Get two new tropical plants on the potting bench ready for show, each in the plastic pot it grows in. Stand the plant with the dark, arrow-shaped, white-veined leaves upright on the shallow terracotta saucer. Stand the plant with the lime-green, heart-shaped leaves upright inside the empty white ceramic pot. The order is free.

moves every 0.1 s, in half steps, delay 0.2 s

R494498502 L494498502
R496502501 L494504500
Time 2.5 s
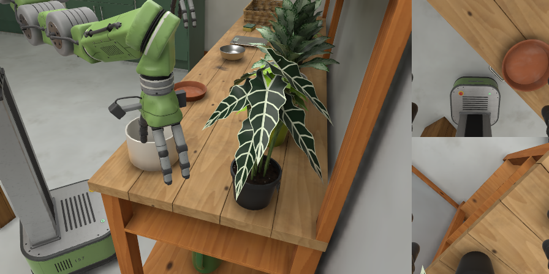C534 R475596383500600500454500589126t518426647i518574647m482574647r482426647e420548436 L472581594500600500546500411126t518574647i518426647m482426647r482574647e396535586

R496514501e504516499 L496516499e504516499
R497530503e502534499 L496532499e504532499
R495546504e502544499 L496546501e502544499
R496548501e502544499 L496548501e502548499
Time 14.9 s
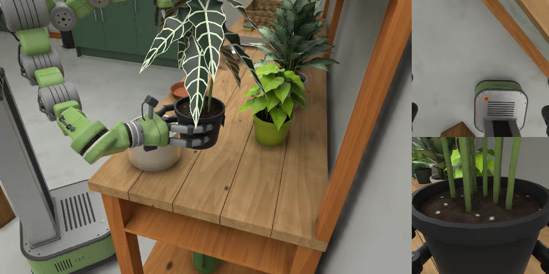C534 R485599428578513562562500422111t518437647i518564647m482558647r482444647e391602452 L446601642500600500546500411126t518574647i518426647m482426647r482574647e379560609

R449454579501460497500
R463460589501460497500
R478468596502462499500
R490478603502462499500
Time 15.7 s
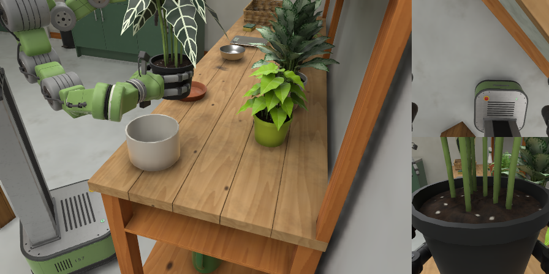C534 R471587467537513592593500463111t518437647i518564647m482558647r482444647e395599462 L446601642500600500546500411126t518574647i518426647m482426647r482574647e379560609

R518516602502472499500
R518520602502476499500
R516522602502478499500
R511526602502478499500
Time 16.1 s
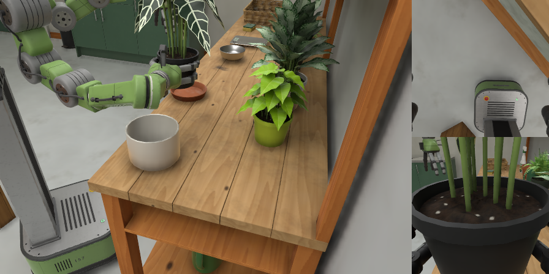C534 R475591489516513598599500484111t518437647i518564647m482558647r482444647e401600469 L446601642500600500546500411126t518574647i518426647m482426647r482574647e379560609

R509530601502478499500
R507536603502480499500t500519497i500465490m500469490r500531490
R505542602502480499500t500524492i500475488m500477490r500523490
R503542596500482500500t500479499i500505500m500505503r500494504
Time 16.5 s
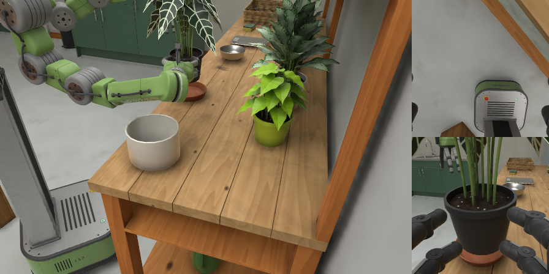C534 R477597511500513599600500500045t518465648i518526648m482519645r482481644e406601476 L445601642500600500546500411126t518574647i518426647m482426647r482574647e379560609

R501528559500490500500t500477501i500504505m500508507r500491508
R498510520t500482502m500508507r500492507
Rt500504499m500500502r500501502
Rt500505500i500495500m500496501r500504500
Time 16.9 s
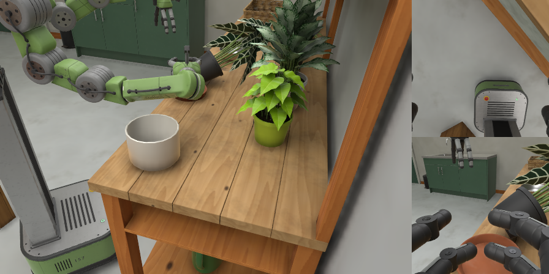C534 R478604527489513599599500511050t518453647i518519646m482516645r482483646e409603481 L446601643500600500546500411126t518574647i518426647m482426647r482574647e379560609

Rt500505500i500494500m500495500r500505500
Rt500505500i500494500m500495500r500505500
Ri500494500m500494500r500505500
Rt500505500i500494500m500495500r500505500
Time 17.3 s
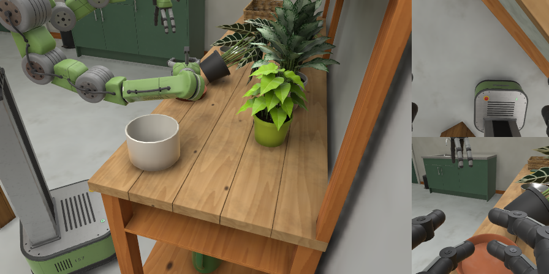C534 R478604527490512599599500510038t518460647i518514647m482512647r482487647e409603481 L445601642500600500546500411126t518574647i518426647m482426647r482574647e379560609

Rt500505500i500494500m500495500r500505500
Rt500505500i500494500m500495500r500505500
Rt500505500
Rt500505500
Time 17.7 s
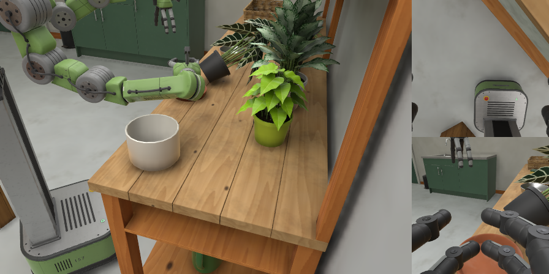C534 R478604527490513599599500510025t518466647i518507647m482507647r482492647e409603481 L446601642500600500546500411126t518574647i518426647m482426647r482574647e379560609

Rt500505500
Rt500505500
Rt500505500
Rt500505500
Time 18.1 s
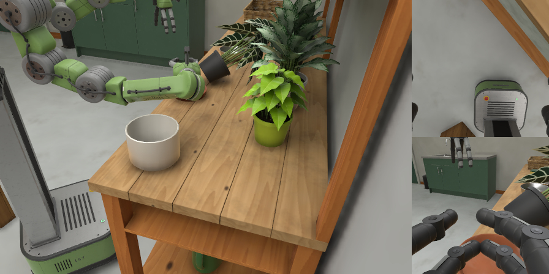C534 R478604527490513599599500510016t518472647i518504647m482506648r482493648e409603481 L446601642500600500546500411126t518574647i518426647m482426647r482574647e379560609

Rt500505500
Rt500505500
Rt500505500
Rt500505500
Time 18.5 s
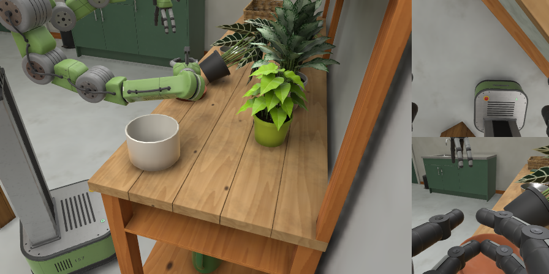C534 R478604527490512599599500510009t518478647i518504647m482506648r482493648e409603481 L446601642500600500546500411126t518574647i518426647m482426647r482574647e379560609

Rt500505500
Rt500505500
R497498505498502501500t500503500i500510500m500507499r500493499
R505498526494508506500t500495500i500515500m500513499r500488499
